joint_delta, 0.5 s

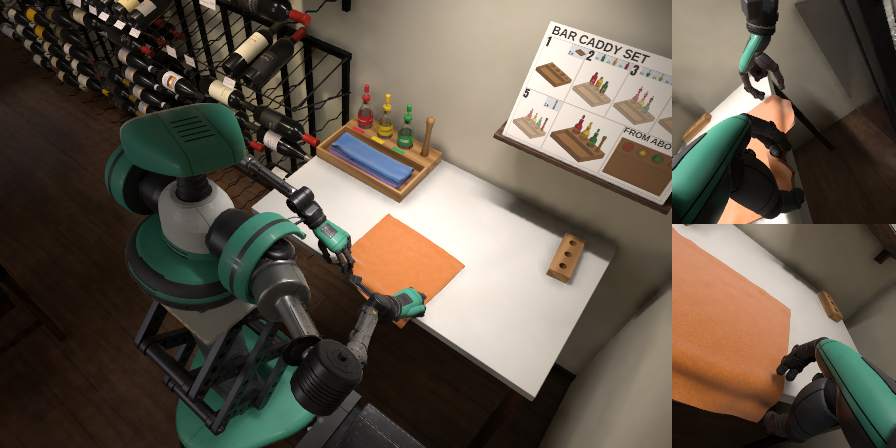R joints 74 123 -110 140 1 -29 89, 309 -426 26, 17 -3 -98, 95 -26 17, 46, tips 15 16 124, 24 77 125, 7 78 125, -10 40 66, -21 39 59. L joints 73 18 -94 109 61 -38 3, 310 -185 31, 1 -21 -98, 0 98 -21, 47, tips 15 -16 125, 24 -77 126, 6 -78 125, -10 -40 66, -21 -39 60. Torso joints 237. Base. Camera -304 -698 1169, 49 41 -77, 63 -77 -1

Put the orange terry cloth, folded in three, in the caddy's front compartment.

R462534567529561509469499t500500500i500500500m500500500r500500500l500500500 L520500515531484469561501t500500500i500500500m500500500r500500500l500500500 B500500500
